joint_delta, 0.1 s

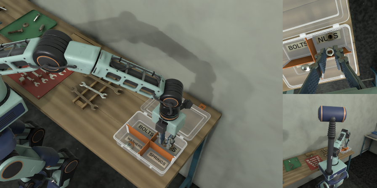R joints 65 60 6 55 -6 65 -60, 337 -584 876, 0 0 -100, 1 -100 0, 21. Torso joints 348. Base. Camera -140 -866 1851, 48 40 -79, 64 -77 0

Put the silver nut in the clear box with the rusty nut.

R499520498508499470501479
